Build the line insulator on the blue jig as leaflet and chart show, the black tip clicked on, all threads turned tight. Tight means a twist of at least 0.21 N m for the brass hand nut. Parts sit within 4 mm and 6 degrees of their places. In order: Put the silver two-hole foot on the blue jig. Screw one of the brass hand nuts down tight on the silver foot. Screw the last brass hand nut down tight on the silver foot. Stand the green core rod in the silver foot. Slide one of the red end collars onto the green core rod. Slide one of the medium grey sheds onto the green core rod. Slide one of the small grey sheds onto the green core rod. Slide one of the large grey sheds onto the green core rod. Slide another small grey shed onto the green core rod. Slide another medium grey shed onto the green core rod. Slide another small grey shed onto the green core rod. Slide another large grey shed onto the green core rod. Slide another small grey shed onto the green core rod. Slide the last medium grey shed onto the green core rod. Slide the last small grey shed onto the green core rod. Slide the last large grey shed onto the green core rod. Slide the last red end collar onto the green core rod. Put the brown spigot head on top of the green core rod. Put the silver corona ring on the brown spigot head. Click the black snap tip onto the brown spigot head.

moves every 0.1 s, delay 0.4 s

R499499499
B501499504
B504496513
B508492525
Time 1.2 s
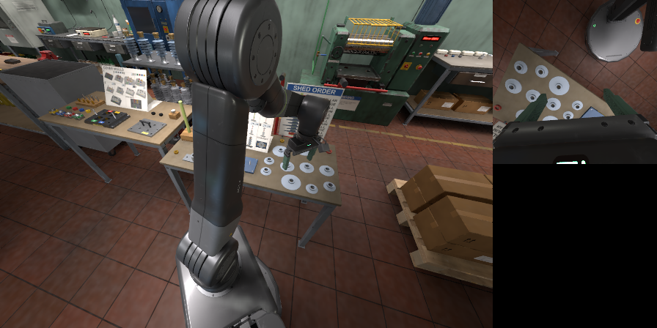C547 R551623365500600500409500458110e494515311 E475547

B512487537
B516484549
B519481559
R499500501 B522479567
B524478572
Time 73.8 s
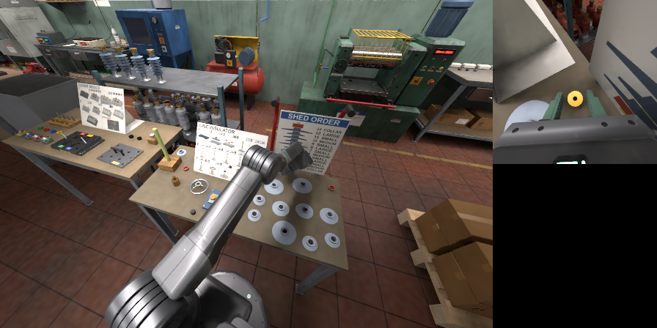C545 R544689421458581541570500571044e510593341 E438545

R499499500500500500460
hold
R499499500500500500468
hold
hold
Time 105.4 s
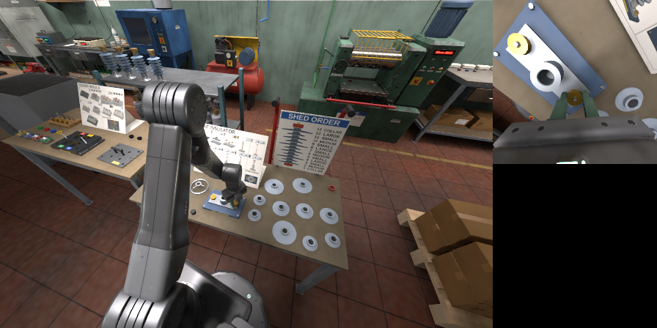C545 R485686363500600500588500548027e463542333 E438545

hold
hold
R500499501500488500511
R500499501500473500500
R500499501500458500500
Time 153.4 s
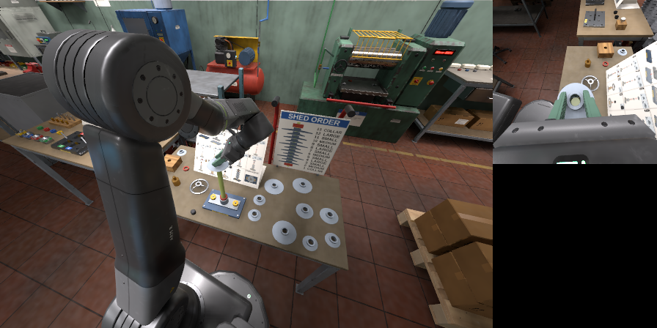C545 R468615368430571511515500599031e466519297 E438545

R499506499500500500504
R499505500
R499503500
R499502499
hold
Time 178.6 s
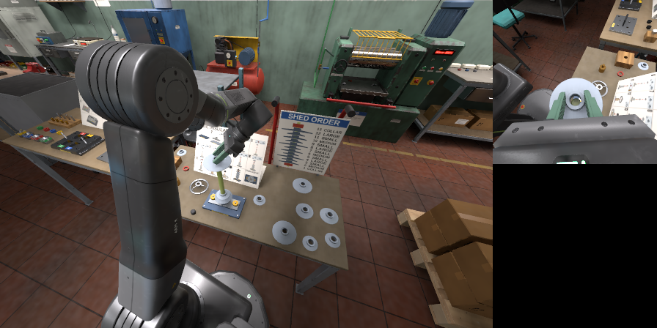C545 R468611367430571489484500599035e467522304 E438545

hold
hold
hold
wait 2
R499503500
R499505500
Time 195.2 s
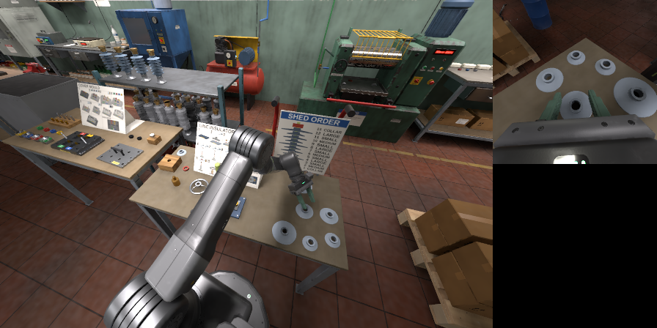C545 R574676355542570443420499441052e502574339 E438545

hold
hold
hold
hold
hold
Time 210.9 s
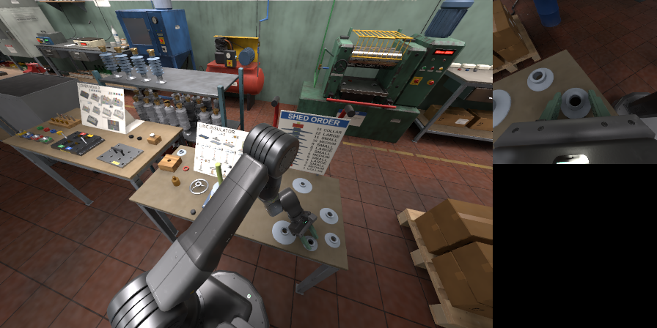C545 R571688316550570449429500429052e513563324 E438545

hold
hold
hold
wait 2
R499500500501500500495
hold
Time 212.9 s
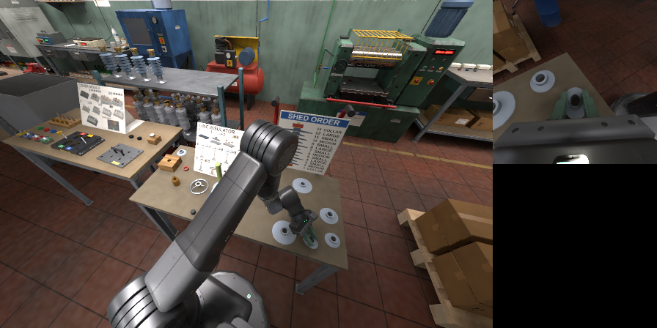C545 R570684316550571450429500429027e510559322 E438545

R454457521
R453458522
R454458522
R454458523499501499500
R454458523
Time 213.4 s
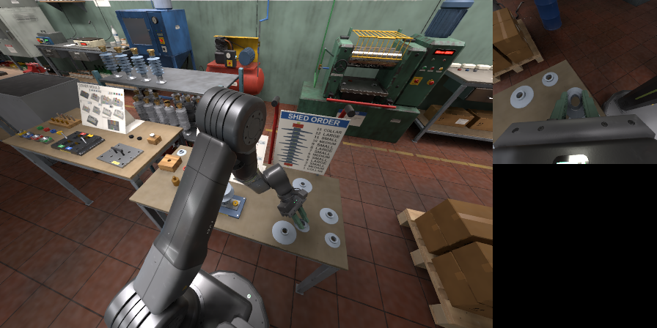C545 R554657324550571450430500429027e490539318 E438545

R454458522
R454458522
R454459522
R453460523
R452462524500500501500
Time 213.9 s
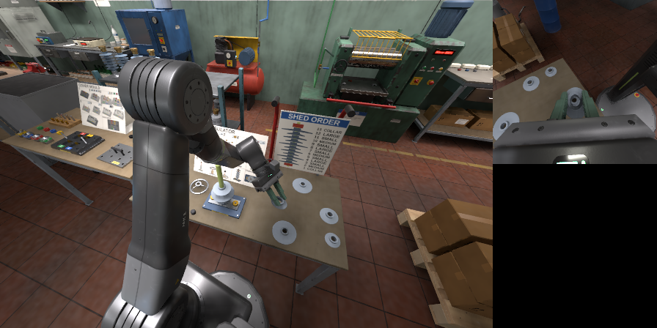C545 R530635336551570450429500429027e468527312 E438545

R450466526
R448470526
R446479527
R446488527
R453502524
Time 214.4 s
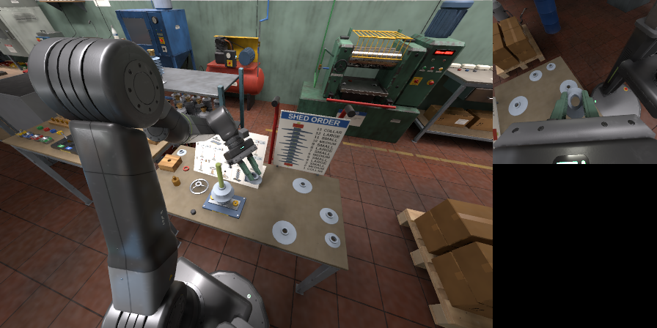C545 R505613349551570450430500429027e453521305 E438545

R464513518
R479517511
R490515504
R497510501
R499506500501500500500
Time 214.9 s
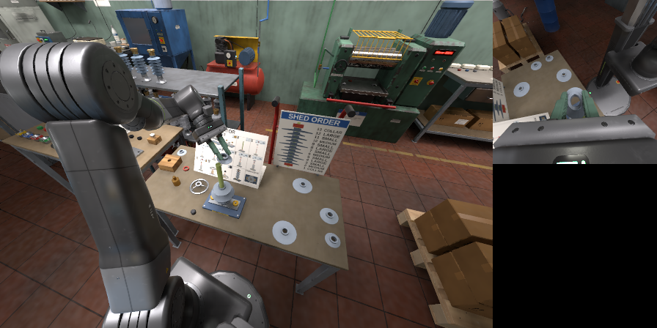C545 R478605363551570450430500429027e443524310 E438545

hold
hold
hold
hold
R500499498
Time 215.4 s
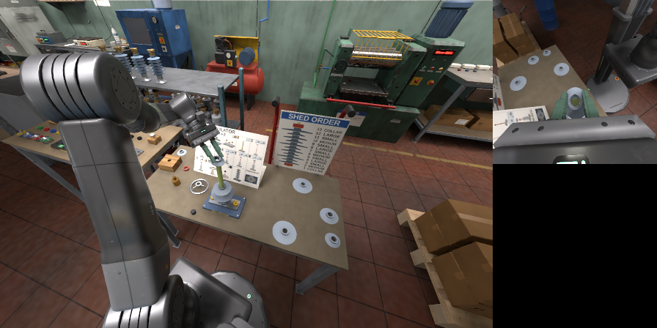C545 R472612366550570450429500429027e439527314 E438545

R501499498
R501499498
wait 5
R501503498
R501506497500500501500
R501507498
R500506499
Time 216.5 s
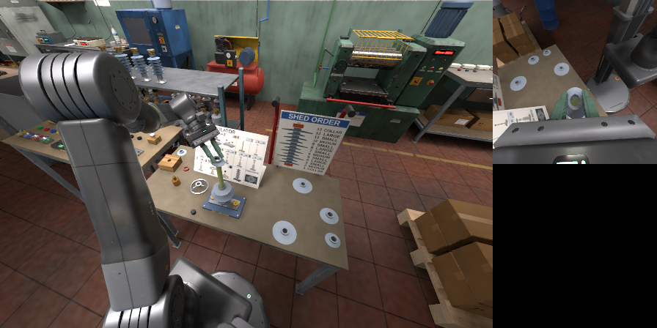C545 R472612366550570450429500429027e440527314 E438545

R500505499
R499504499
R499503499
R500504499
R500505499501500500497
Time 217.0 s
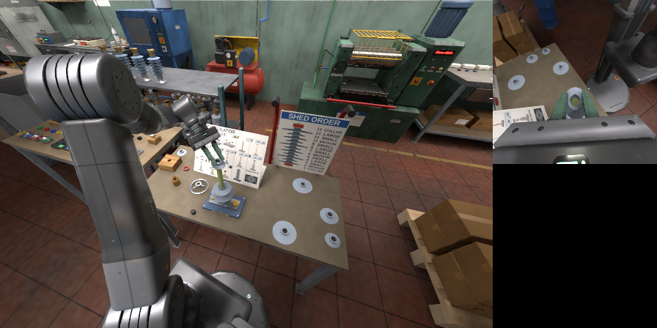C545 R473615365550571450429499429027e440527315 E438545

R500506499
R500509498
R500511498
R500508498500500500493
R500503499
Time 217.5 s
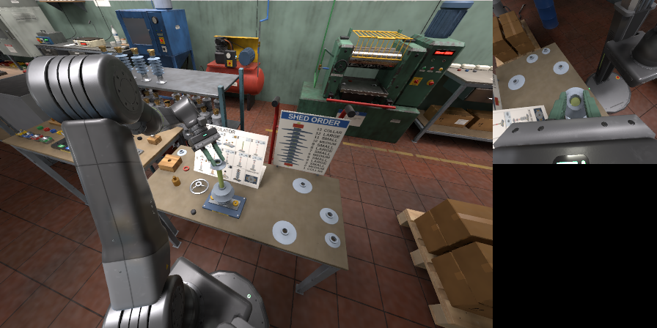C545 R473616366550571450429500429032e440528316 E438545

R500501499
R500500499500500501490
hold
hold
hold
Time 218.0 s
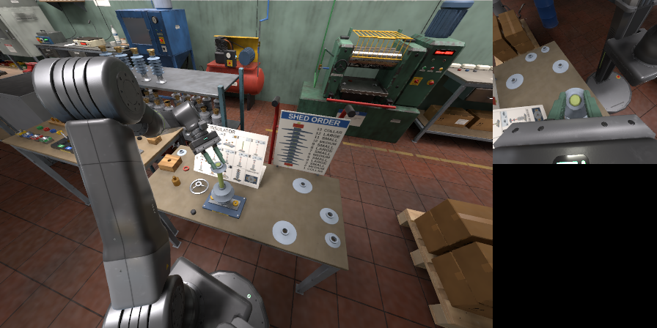C545 R473619365550571450429500429033e439529317 E438545

hold
R500504499
R500511499
R500522499
R500532499
R500541499
R500544499
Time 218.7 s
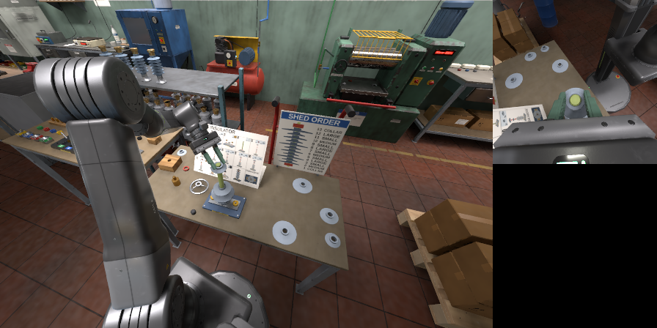C545 R473620365550571450429499429034e439529318 E438545

R500540499
R500532498
R500522498501500500500
R500514499
R500507499
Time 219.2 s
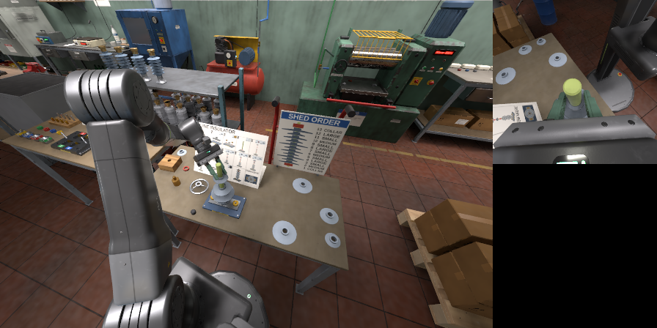C545 R473638365550571450429499429034e438536326 E438545

R500504499500500500518
hold
hold
hold
hold
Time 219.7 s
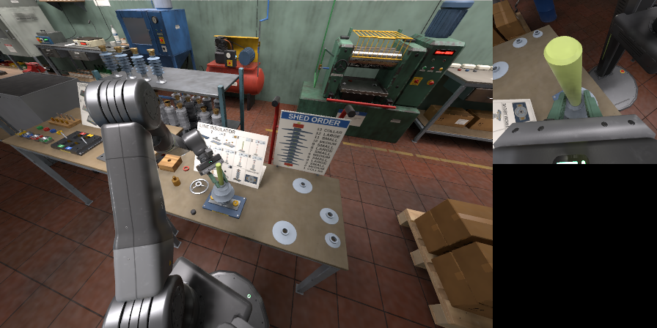C545 R473650365550571450429500429034e437541332 E438545

hold
hold
hold
R496497503
R491494508
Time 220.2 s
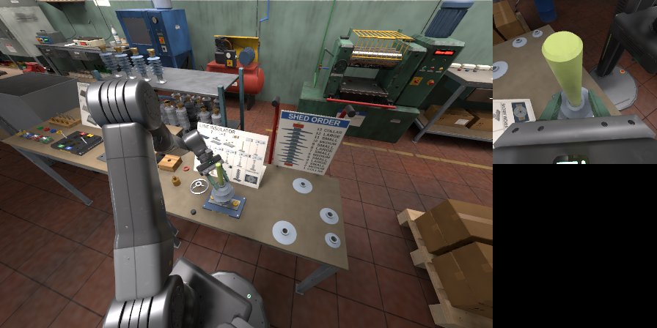C545 R473650365550571450429500429052e437541332 E438545

R485490518
R483486525500501500500
R494486530501503501500
R511489530502506501500
R534493523502509502500
R550498512503510503500
R559502497503510502500
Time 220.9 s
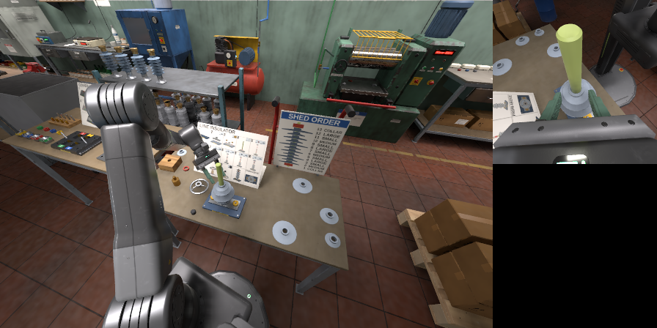C545 R467646373549571450429500430052e435543334 E438545

R560506484503510501500
R557510473503508501500
R552512464502506501500
R547514458501504500500
R544516455
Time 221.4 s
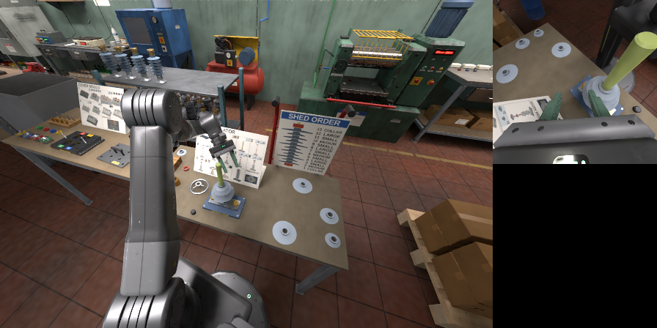C545 R486644382538575446419499442052e448548339 E438545

R542517453
R539518452499497499500
R537521452498494499500
R536523453498492498500
R537527455498490498500
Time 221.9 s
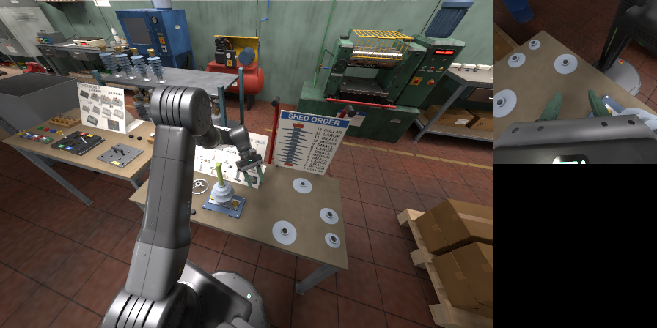C545 R513651363532577444413500451052e466545334 E438545

R535530459497488498500
R529531468497488497500
R522530478498489497500
R513524488499492498500
R505518495
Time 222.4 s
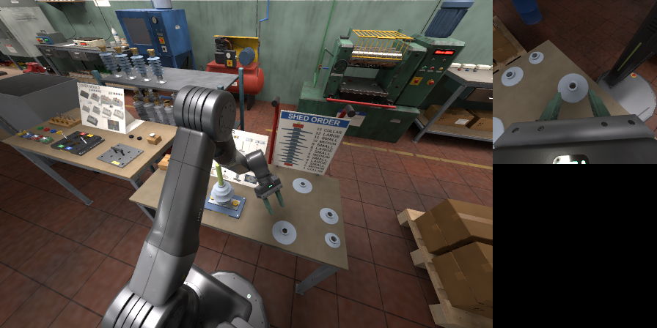C545 R534664338539575446419500442052e480544329 E438545

R501511499
R500505500500499499500
hold
hold
R499500499
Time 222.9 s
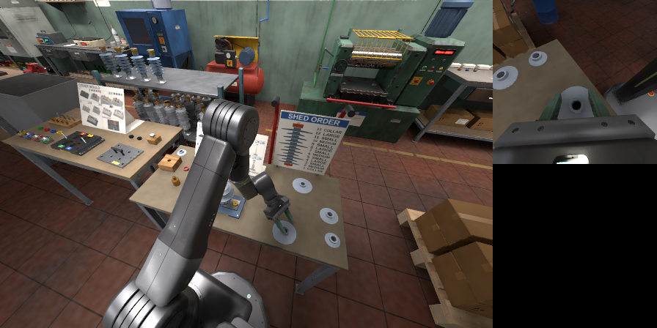C545 R545678328549571450429500430052e491552331 E438545

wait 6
R499499500
R498499501
hold
hold
hold
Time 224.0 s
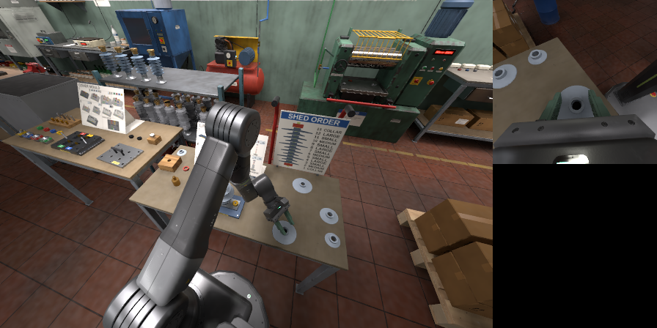C545 R545679328550571450429500429052e491554332 E438545

R499504500
R498509500
R498514500
R498517500500500500500
R498516500
R499511500
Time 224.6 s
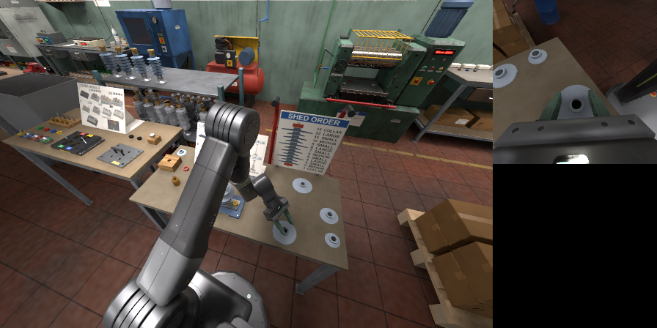C545 R545680328550571450429500429052e491554333 E438545

R499506500
R499502499
R499501499
R499500499
hold
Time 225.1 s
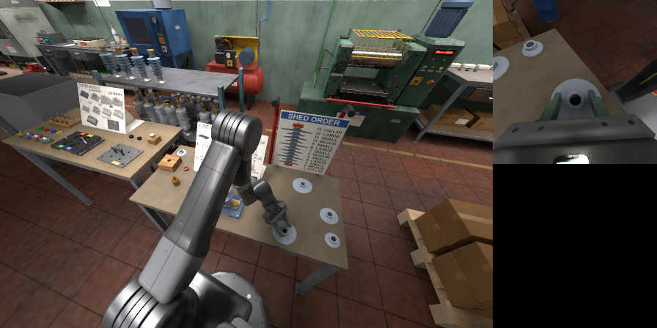C545 R544688328550571450429500429052e493561336 E438545

R499499500500500500477
hold
hold
hold
hold
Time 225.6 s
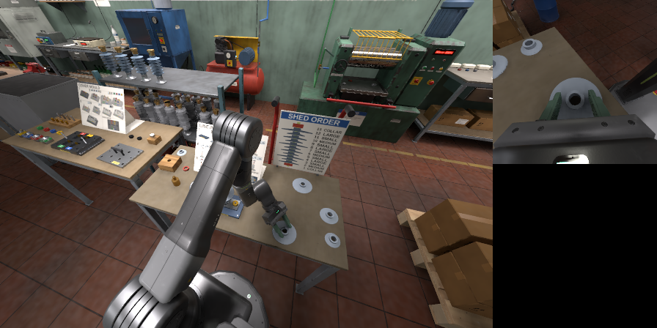C545 R544689328550571450429500429052e494561337 E438545

hold
R499493499500500500492
R499486499
R497473501500501500500
R494462503500503500500
R486452507500507500500
R478448511499512499500
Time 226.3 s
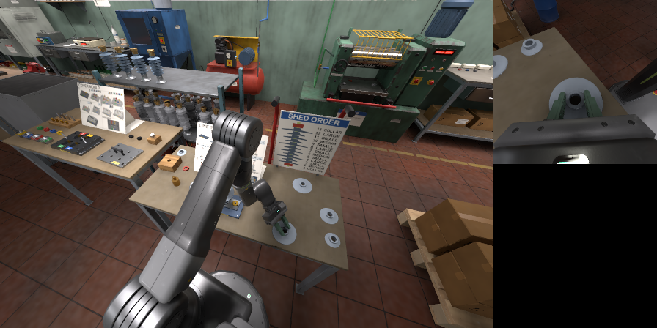C545 R544688328550571450429500429034e493561336 E438545

R471447515499513499500
R468448516499512500500
R466448516500509500500
R466448516500506500500
R466449517
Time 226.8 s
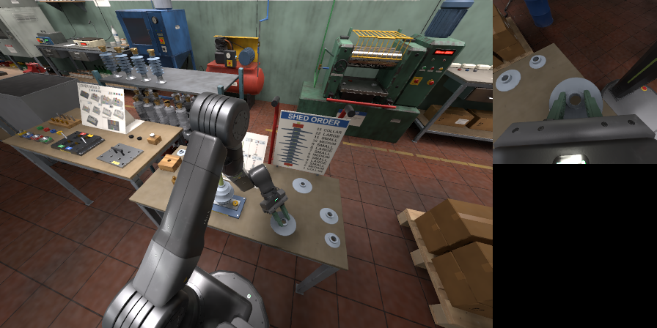C545 R540670330546571447425500434034e483546329 E438545

R466450517
R464451518499499500500
R463452519499497500500
R461455520500495500500
R459458521500494500500
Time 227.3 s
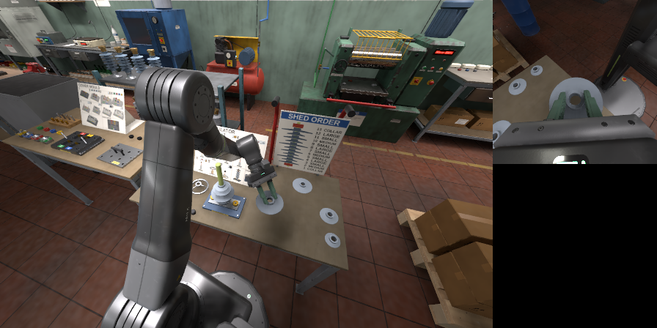C545 R522640340537571440415500447034e468532320 E438545

R455462522500493500500
R453467524499492500500
R451476525499492500500
R451486526500492500500
R459500521500494500500
